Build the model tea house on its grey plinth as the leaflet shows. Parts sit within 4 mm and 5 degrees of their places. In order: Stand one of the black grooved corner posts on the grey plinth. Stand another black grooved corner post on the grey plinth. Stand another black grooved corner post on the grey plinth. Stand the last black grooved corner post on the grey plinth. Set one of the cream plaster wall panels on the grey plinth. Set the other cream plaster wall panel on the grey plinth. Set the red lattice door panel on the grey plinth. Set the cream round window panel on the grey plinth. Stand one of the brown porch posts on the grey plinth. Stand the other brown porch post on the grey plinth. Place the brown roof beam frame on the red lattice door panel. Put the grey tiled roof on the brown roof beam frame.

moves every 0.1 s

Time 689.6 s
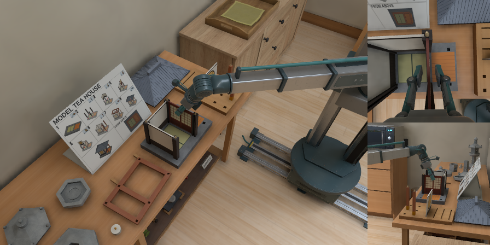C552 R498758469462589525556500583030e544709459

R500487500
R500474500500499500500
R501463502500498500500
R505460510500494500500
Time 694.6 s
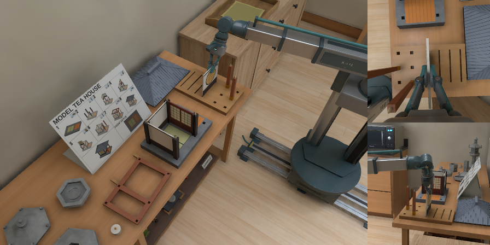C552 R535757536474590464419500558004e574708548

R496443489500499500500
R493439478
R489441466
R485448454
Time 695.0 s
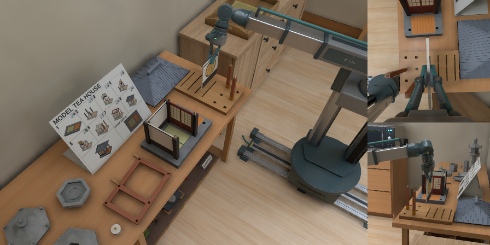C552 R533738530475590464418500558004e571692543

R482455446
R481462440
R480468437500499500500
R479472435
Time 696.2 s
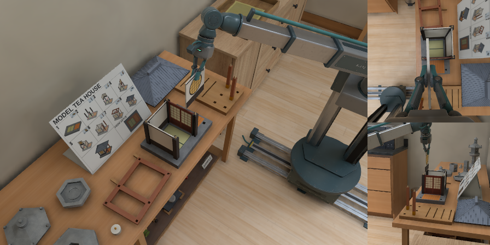C552 R512708468476590464417500556004e550665489

R478486433500499501500
R480496440
R483506450
R489515467499500500500
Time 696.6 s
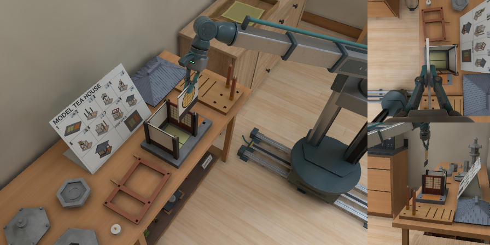C552 R505706448475590464417499556004e542662471

R494517481
R498513493
hold
hold
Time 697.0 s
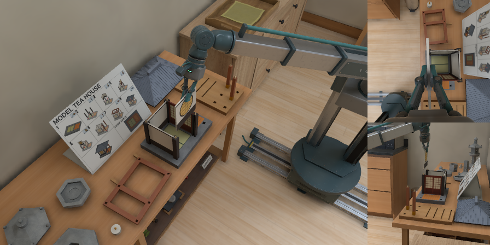C552 R503710443475590463417500556004e541667467

hold
R499507500
R499515501
R499521501
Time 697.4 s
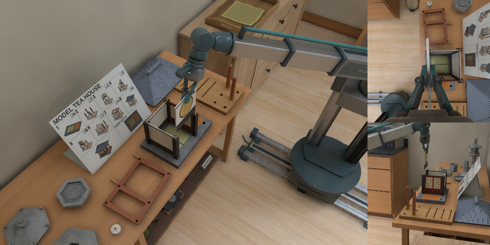C552 R503713443475590463417500556004e541668467

R500522501
R500519500
R500516500
R500514500
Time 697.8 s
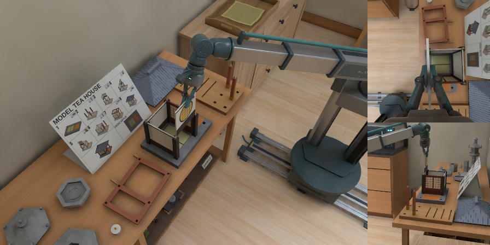C552 R503719443475590463417500556004e541674468

R500512500
R500508500
hold
hold
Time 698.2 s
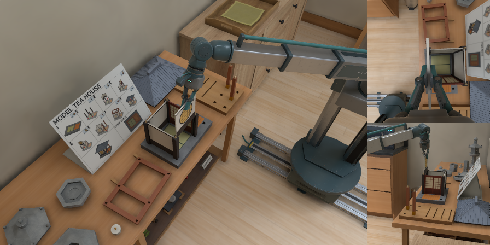C552 R503722443475590463417500556004e541677468

hold
R500504500
R500509500
R500520500
R500529500
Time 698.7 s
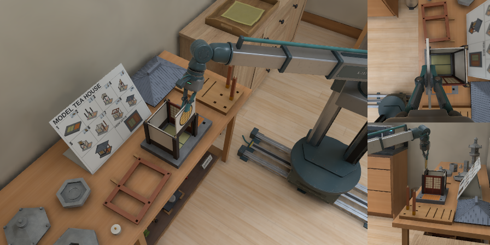C552 R503726443475590463417500556004e541679468

R500538500
R500544500
R500546500
R500547500
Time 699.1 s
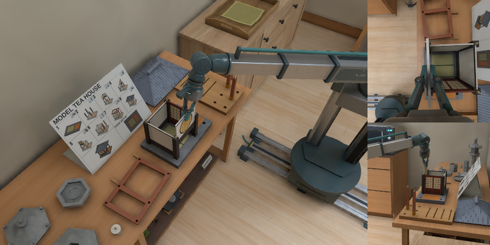C552 R503740443475590463417500556004e541691468

R500545500
R501542500
R500534500
R500527500
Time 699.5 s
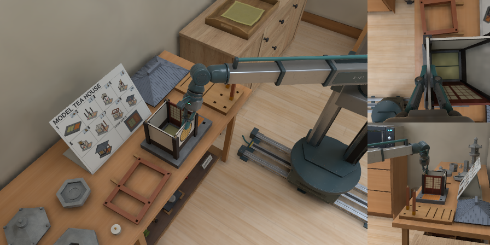C552 R503753443475590463417500556004e542704468

R500519500
R500514500
hold
hold
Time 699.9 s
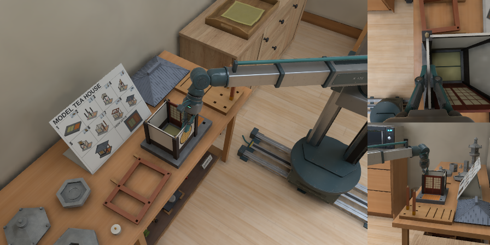C552 R503757443475590463417500556004e542708468

hold
R500503500500500500524
hold
R500502500
hold
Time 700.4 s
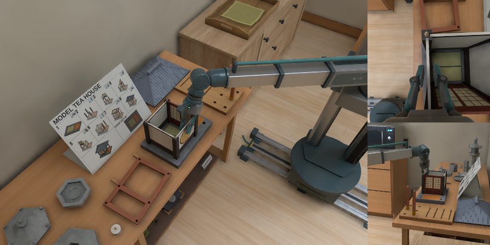C552 R503758443475590463417500556028e542709468

hold
hold
hold
hold
R500494500
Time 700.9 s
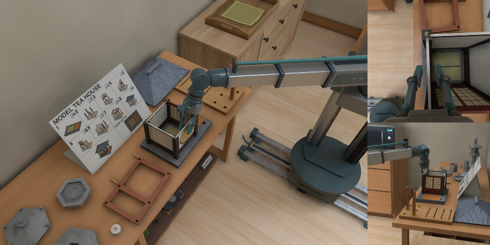C552 R503758443475590463417500556030e542709468

R500486500
R500471501
R502458502500502500510
R506449508500507500500
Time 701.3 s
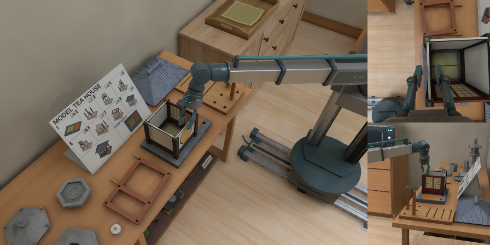C552 R503748443475590464418500557031e542702468

R513448516500513499500
R520456525500519499500
R525466532500523499500
R528478536500524499500
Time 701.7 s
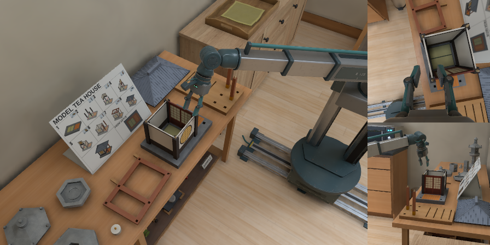C552 R510734451469590470431501573040e550689471

R530487538500525499500
R531494540500525500500
R532498540501525500500
R532501541501525500500
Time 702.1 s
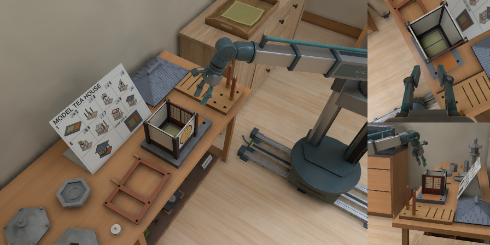C552 R520732464462590480454501589040e564686478

R532503541501525499500
R532504541500525499500
R533505540500525499500
R533505540500525499500
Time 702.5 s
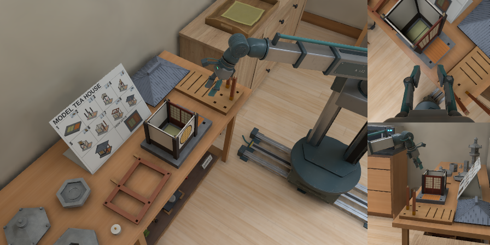C552 R531733478458590491482501598040e577687484

R533505541500525499500
R532504541501525499500
R532504541501524499500
R532505540501525499500
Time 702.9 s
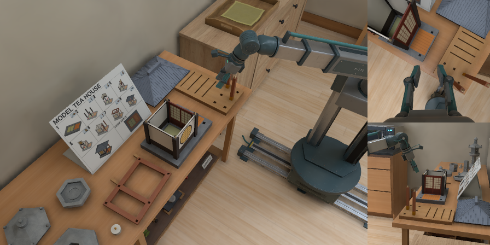C552 R542734491458591503510501600040e589689489

R533506541500525499500
R533508540500525499500
R533510540500525499500
R533514540501525499500
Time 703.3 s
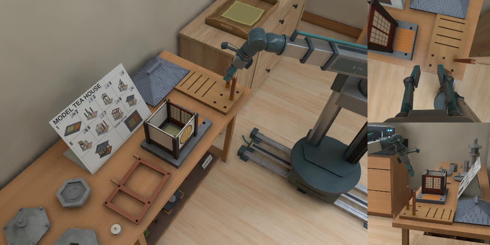C552 R553737504462591515538501593040e598691495

R532519539501524500500
R528527534501519500500
R522535527500514500500
R513539517
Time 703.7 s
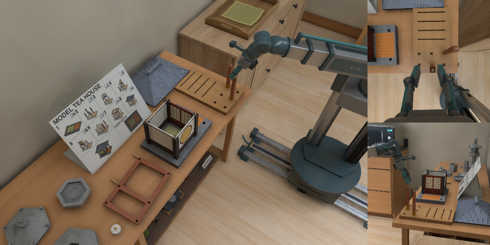C552 R562746515466591523556501583040e605698500

R507539508
R502532503
R501525500
R500515500
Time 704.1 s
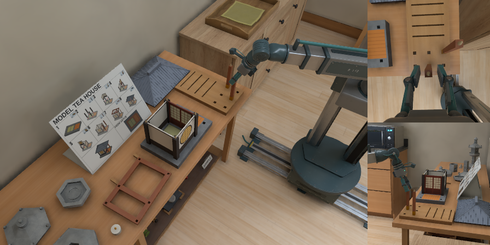C552 R563757516466591523558500582040e607707501

hold
hold
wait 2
R500499499500500500460
hold
